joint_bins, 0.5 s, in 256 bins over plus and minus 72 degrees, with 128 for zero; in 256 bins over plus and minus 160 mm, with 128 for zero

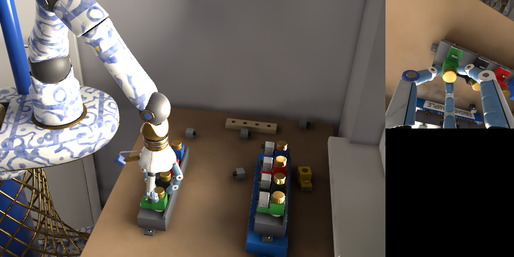R joints 71 33 27 117 -24 36 -92, 330 -305 920, 0 0 -100, 43 90 0, 35, tips 0 -26 147, 22 13 147, -22 12 147. Torso joints 587. Base. Camera 301 -1218 1758, 10 81 -58, 99 -13 0

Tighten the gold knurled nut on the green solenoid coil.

148 136 154 128 104 135 45 64 128 128 128 128 128 128 128 128 128 128 128 128 128
